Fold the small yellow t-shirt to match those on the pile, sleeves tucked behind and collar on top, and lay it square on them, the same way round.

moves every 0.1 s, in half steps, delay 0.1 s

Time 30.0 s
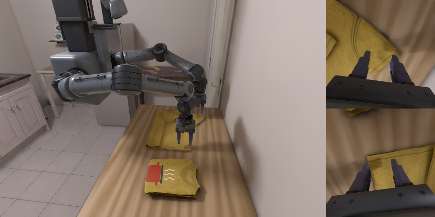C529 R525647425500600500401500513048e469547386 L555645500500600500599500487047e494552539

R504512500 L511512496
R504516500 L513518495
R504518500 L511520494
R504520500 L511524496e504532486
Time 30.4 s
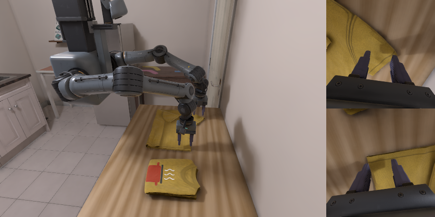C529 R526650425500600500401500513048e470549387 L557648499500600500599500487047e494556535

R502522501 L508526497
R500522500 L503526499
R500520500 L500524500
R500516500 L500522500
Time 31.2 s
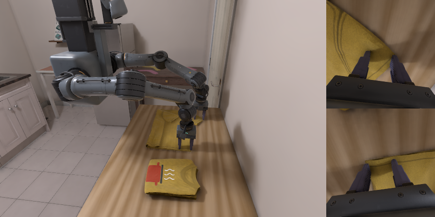C529 R526656425500600500401500513048e471553388 L558656499500600500599500487047e495563532

R498504499500500500509
hold
hold
hold
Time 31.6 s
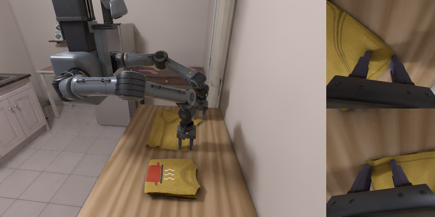C529 R526656425500600500401500513046e471553388 L558656499500600500599500487047e495563533

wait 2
R497504501500500500490 L500504500500500500491
R497504501500500500490
R497504501500500500490
hold
R500504500500500500503
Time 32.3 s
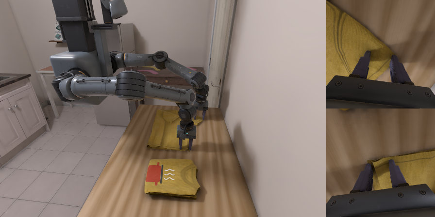C529 R526656425500600500401500513038e471553388 L558656499500600500599500487039e495563532

L497504501500500500503
R498504499500500500495 L497504501500500500494
hold
hold
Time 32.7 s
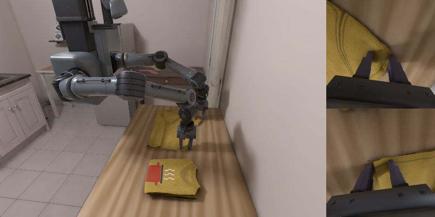C529 R527656425500600500401500513037e471553388 L558656499500600500599500487038e495563533

R497504501
hold
hold
hold
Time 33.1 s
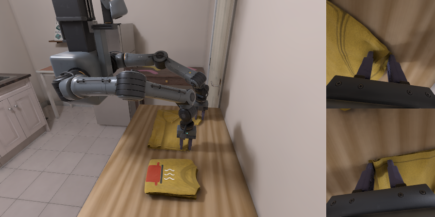C529 R527656425500600500401500513033e471553388 L558656499500600500599500487033e495563533

hold
R497504501500500500492 L497504501500500500492
hold
hold
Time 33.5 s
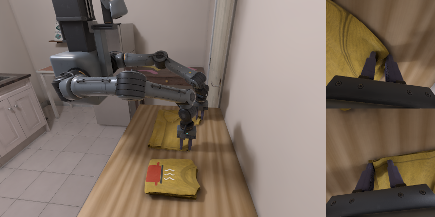C529 R527656425500600500401500513033e471553388 L558656499500600500599500487025e495563533

hold
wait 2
L497504501501500503503
hold
L497504501500500500500
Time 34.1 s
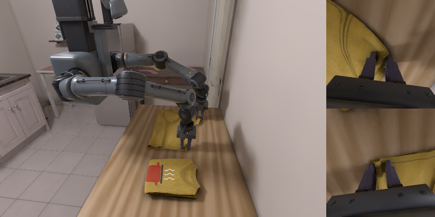C529 R526656425500600500401500513025e471553388 L558656499500600500599500487025e495563532

L497504501
R497504501500500500493 L497504501500500500490
L497504501500500500490
L497504501500500500490
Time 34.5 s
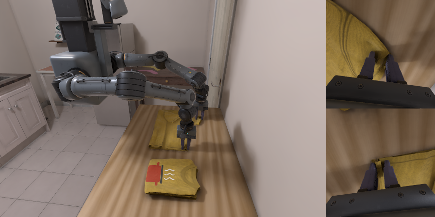C529 R526656425500600500401500513018e471553388 L558656499500600500599500487028e495563533

hold
hold
hold
R500504500500500500492 L497504501502500501493
